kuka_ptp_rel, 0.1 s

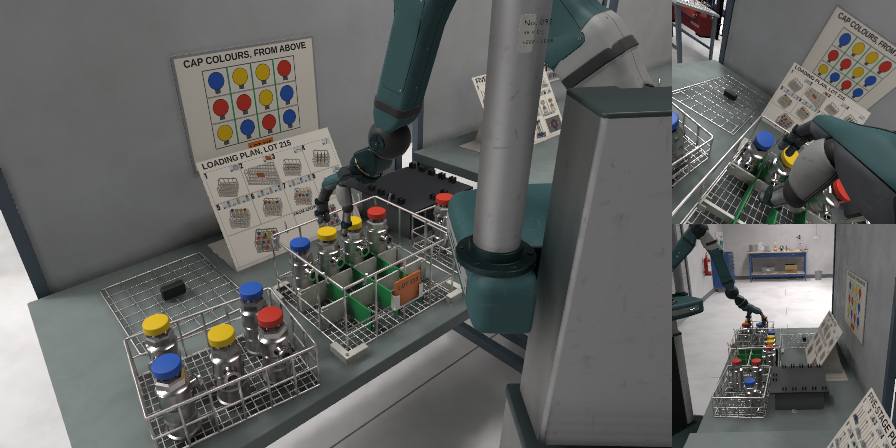R joints -52 34 129 -22 18, 340 400 971, -11 16 -98, 79 62 2, 58, tips 15 11 125, 24 83 126, 6 84 126. Torso joints 757. Base. Camera -559 307 1443, 88 9 -46, 7 -100 -6

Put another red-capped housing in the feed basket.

PTP_REL {A1 -2.70, A2 -0.05, A3 0.65, A4 -1.04, A5 1.77}
GRIP(58.3)
